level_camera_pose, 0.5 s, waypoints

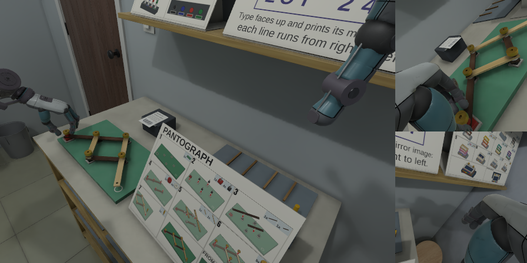R 192 87 172, 0 100 -1, 100 0 7, 119, tips 21 -14 152, 30 130 154, 6 130 155. L -524 542 730, 7 100 3, -92 8 -38, 29, tips 23 -33 153, 34 -83 155, 9 -83 155. Base. Camera 609, 3 58 81, 100 -6 0
R548522293500600499600500507119t500500500i500500500m500500500 L369636432507600503408508462029t500500500i500500500m500500500 B500500500

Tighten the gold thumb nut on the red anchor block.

L369636433508600503408509461027t499499500i500502500m500503500
